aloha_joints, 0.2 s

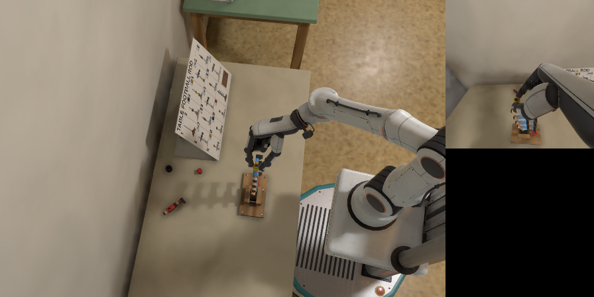R joints 36 -10 143 -92 -60 130, 462 -18 396, 9 64 -77, 99 -13 1, 5, tips 22 49 176, 22 86 178, 10 64 89, -14 61 79, -32 59 72. Torso joints 589. Base. Camera 404 454 1759, 12 -34 -93, -97 -25 -4
[0.636, -0.172, 2.496, -1.609, -1.054, 2.277, 0.03, 0.022, 0.049, 0.176, 0.022, 0.086, 0.178, 0.010, 0.064, 0.089, -0.014, 0.061, 0.079, -0.032, 0.059, 0.072, 0.589, 0.000, 0.000, 0.000]

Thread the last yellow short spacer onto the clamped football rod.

[0.635, -0.160, 2.501, -1.597, -1.046, 2.254, 0.00, 0.023, 0.057, 0.174, 0.023, 0.078, 0.176, 0.009, 0.064, 0.089, -0.014, 0.062, 0.079, -0.031, 0.059, 0.072, 0.589, 0.000, 0.000, 0.000]
